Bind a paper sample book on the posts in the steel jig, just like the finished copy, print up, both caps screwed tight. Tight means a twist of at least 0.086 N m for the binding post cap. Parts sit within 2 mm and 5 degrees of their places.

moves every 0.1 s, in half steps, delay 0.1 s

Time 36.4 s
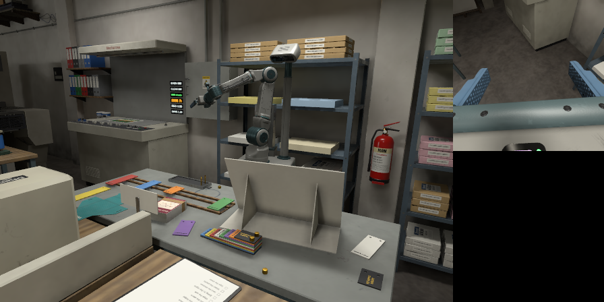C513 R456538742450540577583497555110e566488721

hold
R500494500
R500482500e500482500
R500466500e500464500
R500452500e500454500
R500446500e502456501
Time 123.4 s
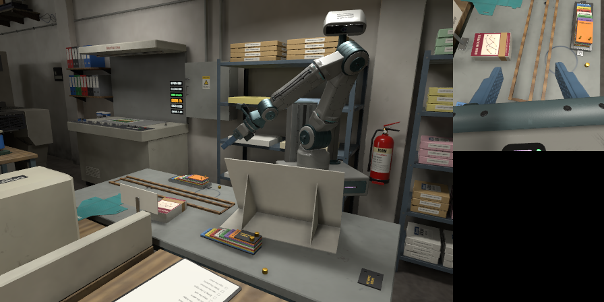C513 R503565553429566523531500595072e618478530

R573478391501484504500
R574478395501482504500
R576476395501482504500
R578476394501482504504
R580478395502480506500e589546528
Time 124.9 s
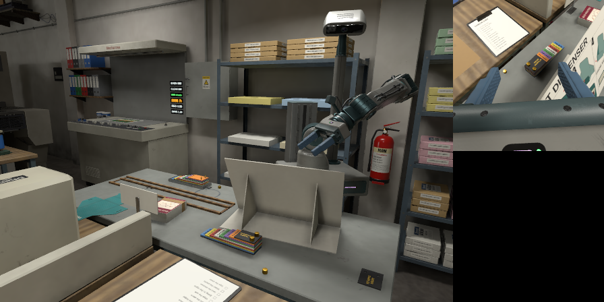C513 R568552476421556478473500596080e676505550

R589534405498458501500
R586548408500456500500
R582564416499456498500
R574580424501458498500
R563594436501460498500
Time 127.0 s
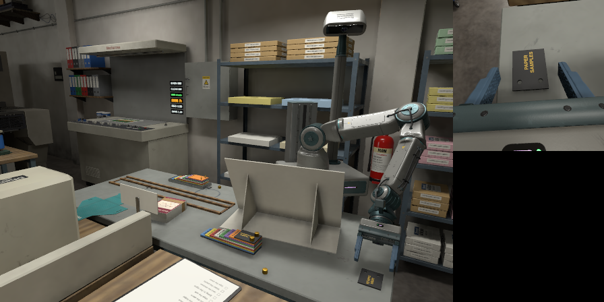C513 R607627436456558431416500554080e675531524

R495516491
R492526488500500500493
R492528488500500500493
R494522493
R499512496
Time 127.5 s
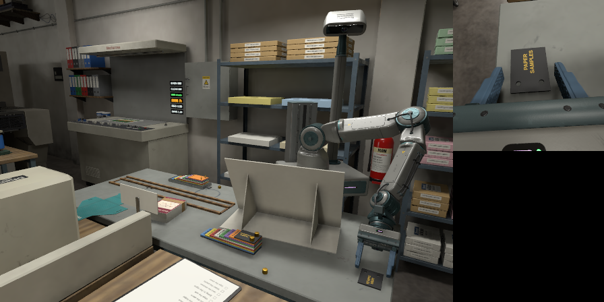C513 R606631434456558431416500554070e675536521

hold
hold
R498500501500500500475
hold
hold
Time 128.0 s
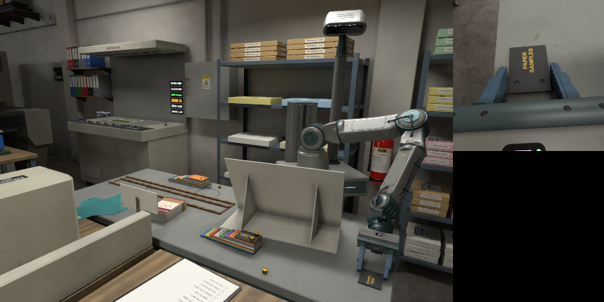C513 R606633434456558431416500554056e675537520

hold
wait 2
R500482500
R500460500e492458507
R498424501500502500500
R494398500
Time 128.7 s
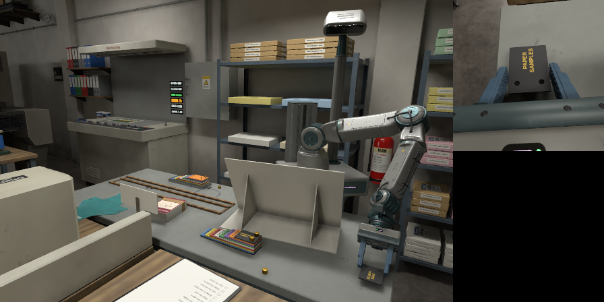C513 R606628434456558431416500554056e674534521

R490380501500504500500
R484376501502506499500
R475374501501510498500
R467376501501512498500
R457378504502516499500
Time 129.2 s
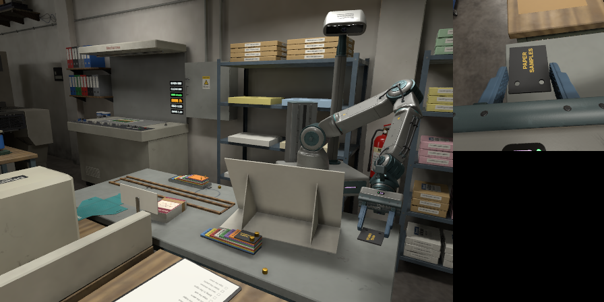C513 R602597434453559434419500558056e668510530

R450382506502520499500
R438388510502524499500
R427396513501528498500e485474513
R412408521501530498500
R405420530502532499500
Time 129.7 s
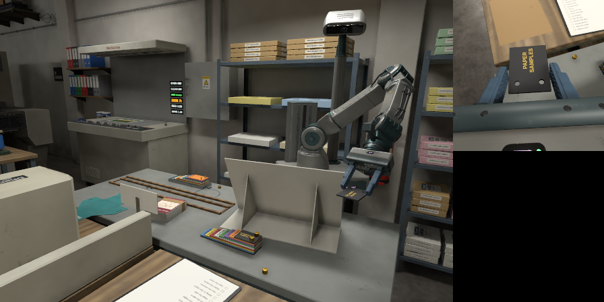C513 R586568436442561446432501573056e662497537

R395434541501534502500
R392446550499534502500
R389462562499534502500e487504477
R392472571497532505500
R396484578498528507500
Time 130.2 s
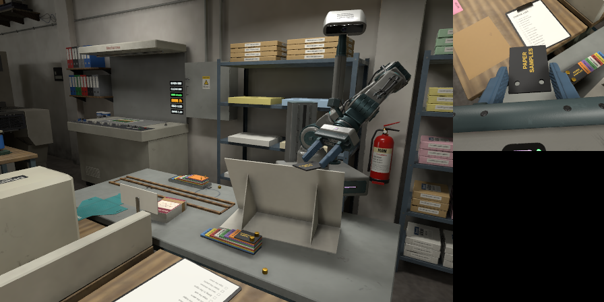C513 R559553448429561465456500590056e657495534

R400492585498524509500
R402500593498522509500
R410506597496520509500
R414510600496518509500
R419512603498516509500
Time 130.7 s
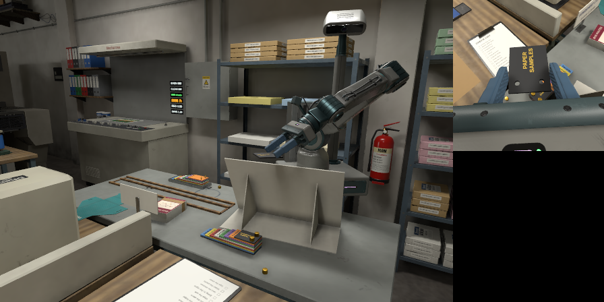C513 R534553471419554479475500597056e652494529

R422516606498516509500
R425518607498516509500
R430518610500516508500
R432518611500516506500
R435518613500516506500
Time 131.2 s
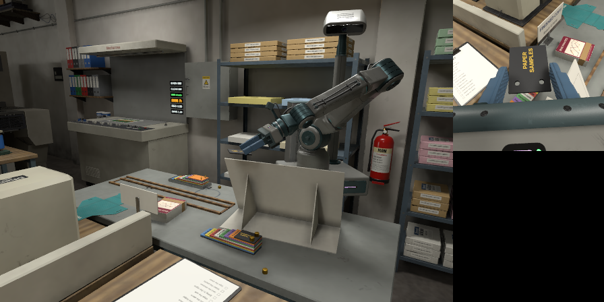C513 R514557498413548490489500599056e644493524

R437518614500516506500e434486480
R442520617501516504500e425480486
R445520620501516502500
R449518619501516502500
R451518618500518500500
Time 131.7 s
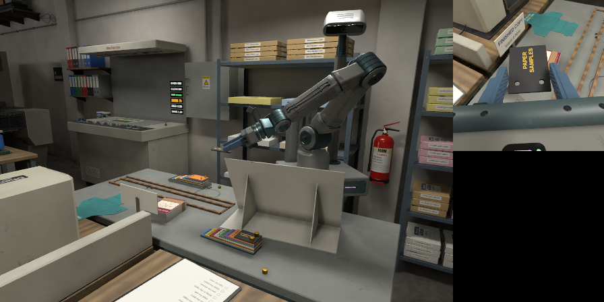C513 R498562528411545502502500600056e626488519

R454518622500518500500
R455518624499518498500e397476518
R457518625499520496500e393476527
R459518624499520496500e394480531
R463522623499520496500e395488533
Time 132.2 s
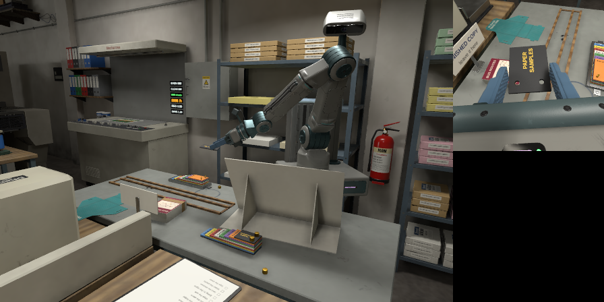C513 R486566560413546517519500598056e600483521

R465526623498520494500
R467530624498520494500
R469536622498520492500
R470546619498520492500
R473554614498520492500
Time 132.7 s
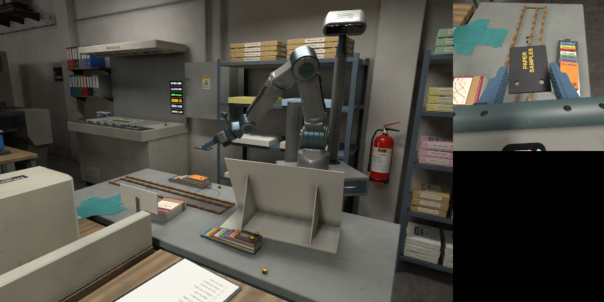C513 R476575591420551531536500593056e573482530

R477566607496520493500e389540543
R480578597496518493500e389552543
R485594584496514495500e391570532
R486604567498512494500e396586522
R491610546499508496500e406596513
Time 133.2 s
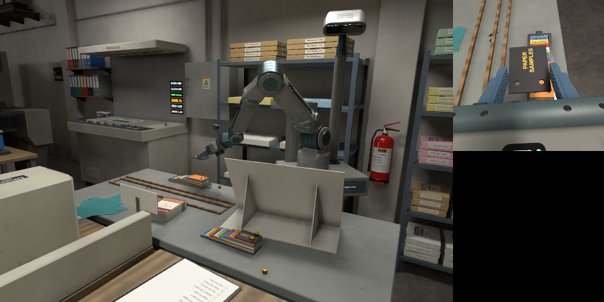C513 R470595616428556541550500587056e544494539

R494606531499506498500e421596508
R499586519e445578504
R500556508e467556501
R501526502e487526498
R502508499e496508499
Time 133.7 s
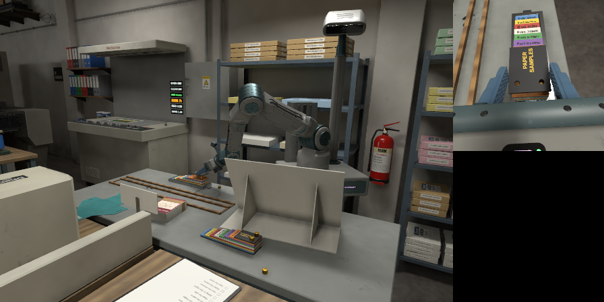C513 R469616622431558543553500585056e526515541

Re500498500
hold
R500500500
R498502501
R496506501
R498512501
R498518501
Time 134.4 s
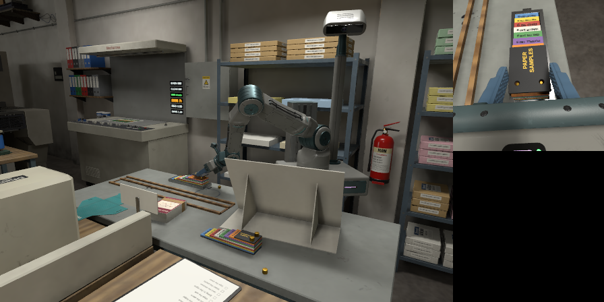C513 R469617622431558543553500585056e525517541

R500518500
R500514500498500501511
R501508502
hold
R500500500
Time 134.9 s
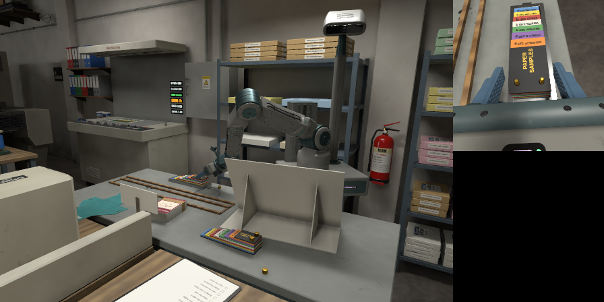C513 R469621622431558543553500585067e523520541

hold
hold
hold
R497490488499498498500
R494478471499494496500
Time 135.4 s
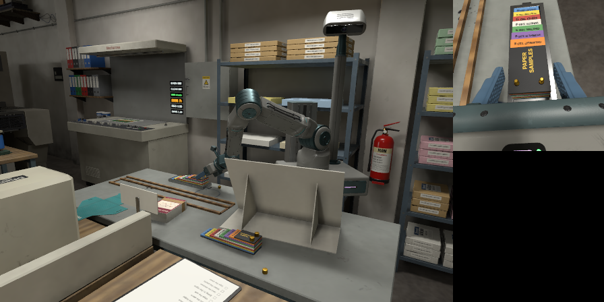C513 R469621622431558543553500585067e523521541

R487468439496488493500
R483464411494480487500
R478464390494476485500
R478468381493474483500
R478472375493474483500e555430509
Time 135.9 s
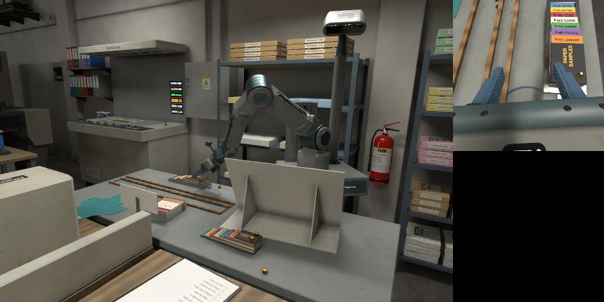C513 R465613602431566530540500592067e533507538

R480474375492474481500e551434518
R485476375492474481500e546442522
R486478373494474481494e537450527
R490480374497476482500e528456533
R493482375497478482495e520464540
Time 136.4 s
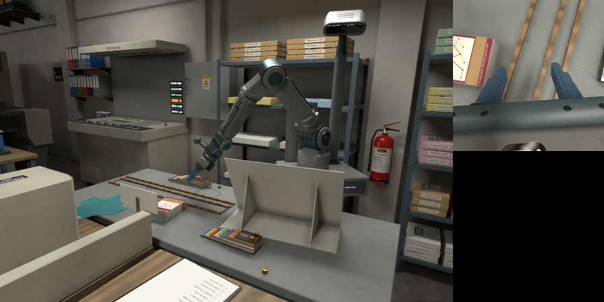C513 R461607570438578512518499598061e545492541

R499486373496478480500
R502488372496478480495
R509490372498478480500
R513496373498478480494
R520500375501480481500
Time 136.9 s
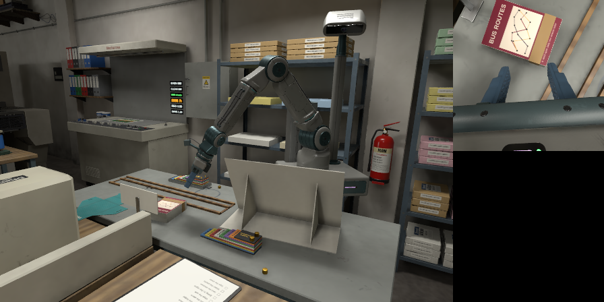C513 R462604537451587500498499600045e548486550

R526504376501480481496
R536508375501478481500
R542510379501478481500
R548516384503478482500
R554518386503476482500
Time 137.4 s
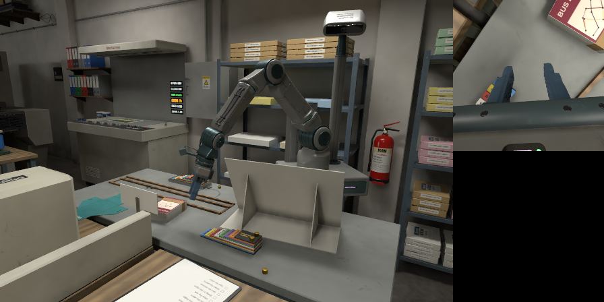C513 R471605506467594494480500598041e544490548

R562520390504476484500
R565520396504474484500
R572524398504472486500
R575526401504470486500
R580526404505470488500
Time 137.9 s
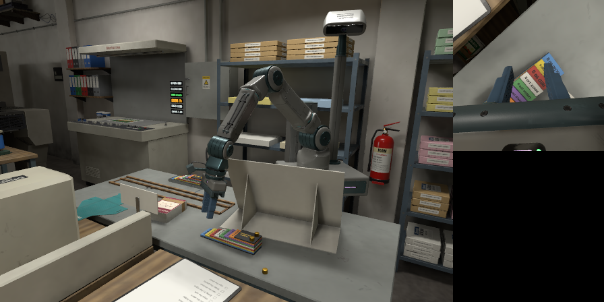C513 R488611478482598492458500591041e541498538

R583526407505468488500
R586528410507466490500
R588530414507466490500
R589532418506466492500
R589532420506466492500
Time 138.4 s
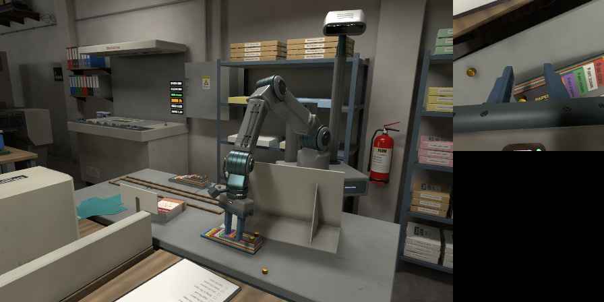C513 R510618455494600495433500574041e542507525

R586536425507468494500
R579538433507470494500
R559534452505478496500
R537524470503486497500
R517512487
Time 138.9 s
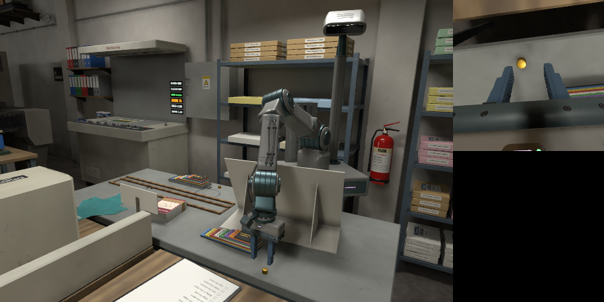C513 R529627439499600500417499556041e547519512

R507504496
hold
R500498500500498500500
hold
hold
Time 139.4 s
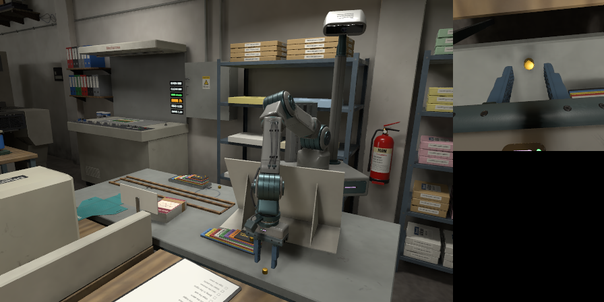C513 R531628438500600500416500553041e548521510

R500508500500500500495
R500516500500500500488
R501526502
R501530502
R501526502
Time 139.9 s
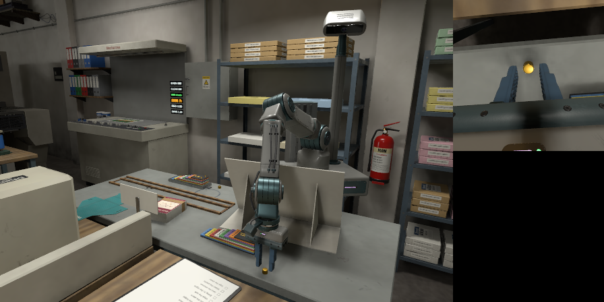C513 R531632438500600500415500553029e548523509

R500514500
R500506500
R500502500
hold
R500500500500500500471
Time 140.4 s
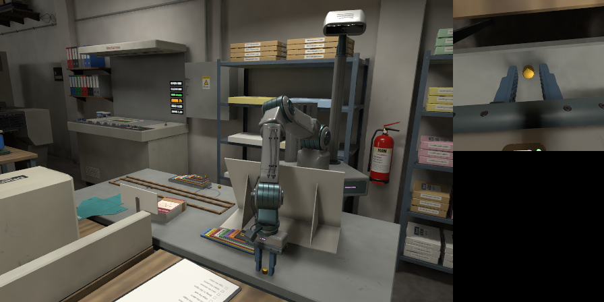C513 R531635438500600500415500553029e547525508

hold
hold
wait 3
R492486509501502498500
R483474520505502496500
R464458540510502493500
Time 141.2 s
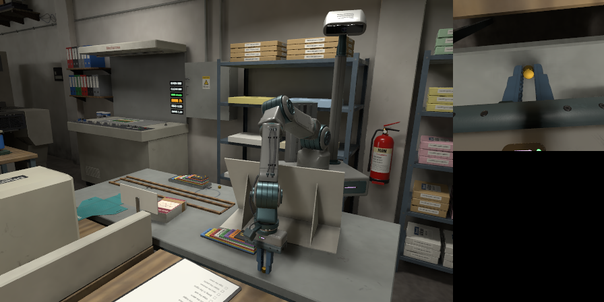C513 R530633439501600501416500554014e547524509

R448452559516504489500
R433450578517506487500
R428456588519508486500
R427460594518510489500
R432464597516512489500
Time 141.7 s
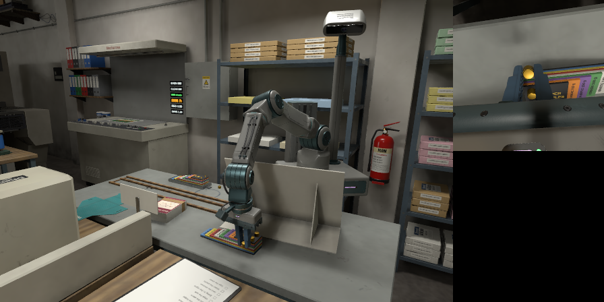C513 R515622457511598514419500558014e539521518

R436466602512514490500
R441472605510516493500e463480567
R446476607505518496500e464474577
R450480608501520498500e472468581
R456482613498524501500
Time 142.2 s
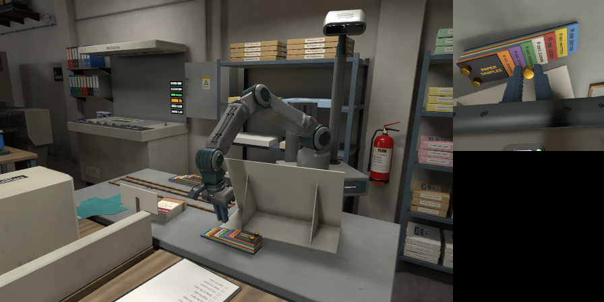C513 R499614483519596520428500569014e530515534

R460486614497526505500
R465490616496528507500e491460596
R467492616496530507500e494464600
R470494619495532510500
R474498618495534510500
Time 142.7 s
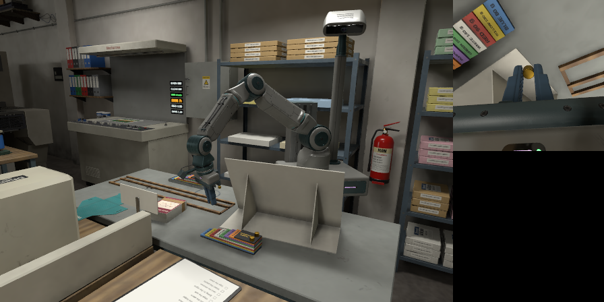C513 R488611513518598512447500585014e527505557

R478500619495534512500
R478502619495536512500
R479502621495536512500
R481502620497538511500
R481502622499540511500
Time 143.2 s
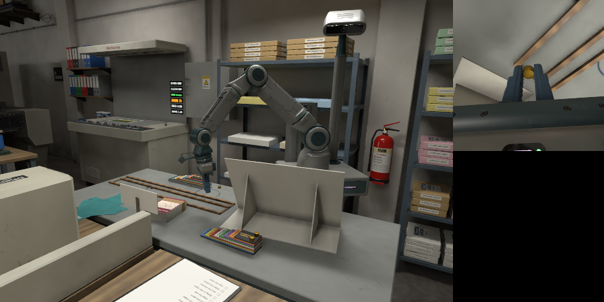C513 R482612543510599502476500597014e531495576

R483504620501540510500
R483506622500540508500
R483508622500542508500
R484506623502544506500
R486506623501544504500
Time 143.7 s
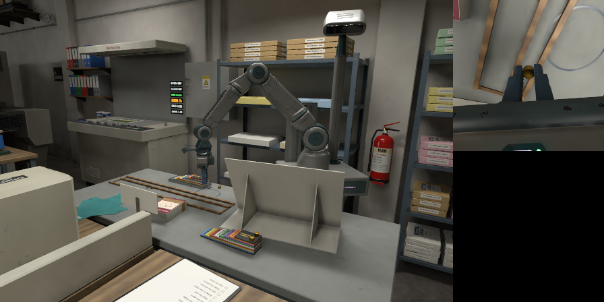C513 R477613575502600500513500599014e535492590

R484508623501544504500
R483508622501544504500
R486510617502542501500
R488512608502540501500
R491512582501530502500
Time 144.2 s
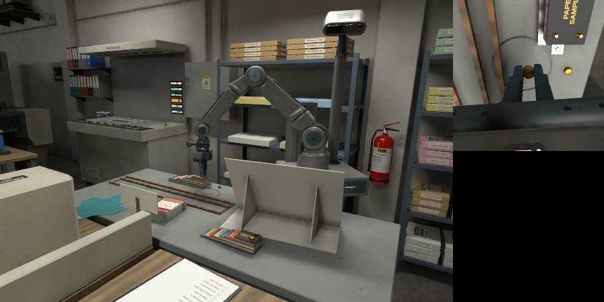C513 R473615605500600500550500587014e536494602

R495510554500520500500
R497504526500510500500
hold
hold
hold
R495504504
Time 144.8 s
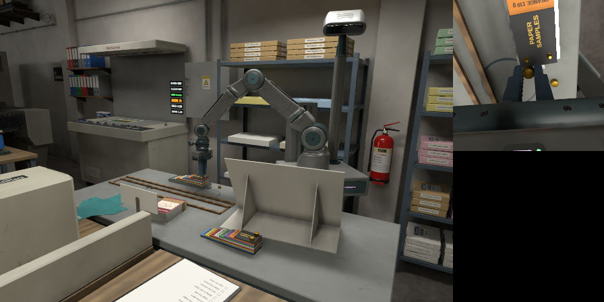C513 R471617615500600500560500580014e535497607

R490508507
R490512507
R493512504
R496510501
R498510501
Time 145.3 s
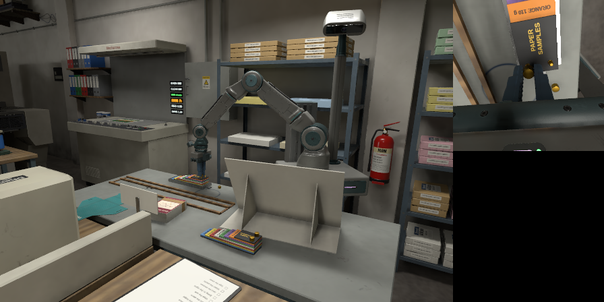C513 R470619617500600500560500580014e533500608

R500508500
R500506500
hold
hold
hold
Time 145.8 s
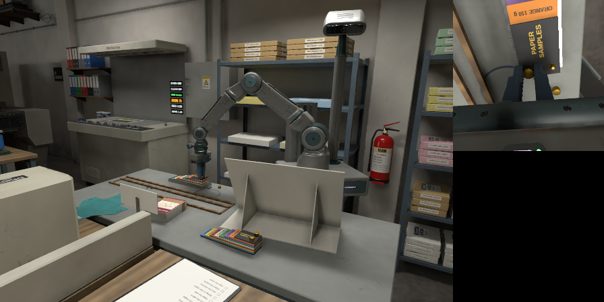C513 R469621617500600500560500580014e532501608

R500500500500546500500
R500500500500592500500
R500500500500614500500
R500500500500614500500
R499500498500614500500
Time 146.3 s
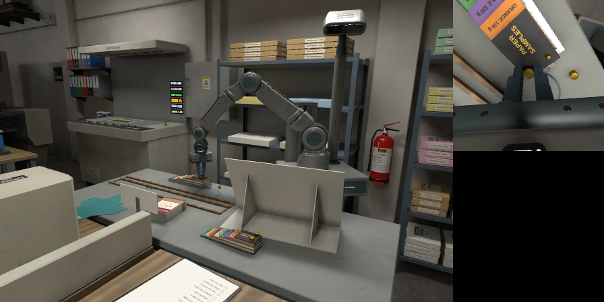C513 R469621617500600500595500530014e531500603

R499500498500614500500
R499500498500614500500
R500500500500616500500
R500500500500616500500
R500500500500614500500
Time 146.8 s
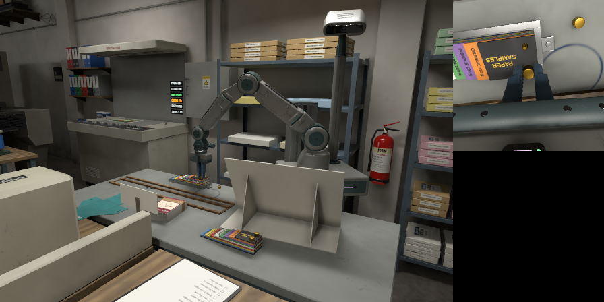C513 R469621617500600500575500434014e528501593

R500500500500614500500
R500500500500614500500
R500500500500614500500
R500500500500614500500
R500500500500616500500
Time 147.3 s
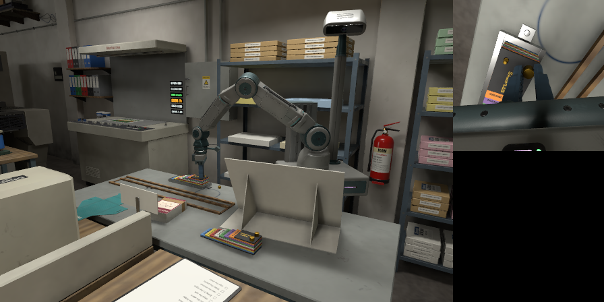C513 R469621617500600500483500401014e525503583

R500500500500616500500
R500500500500614500500
R500500500500614500500
R500500500500614500500
R499500498500616500500
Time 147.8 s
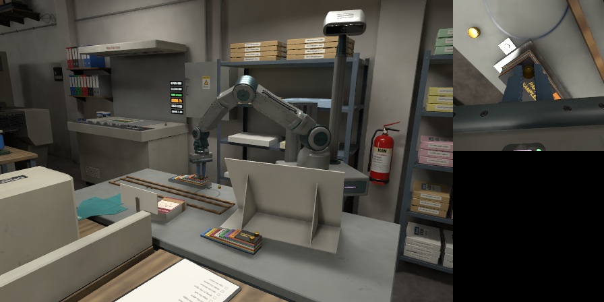C513 R469621617500600500407500463014e522507572

R499500498500616500500
R502500499500614500500e488530460
R502500499500614500500
R500500500499614498500
R500500500500616500500
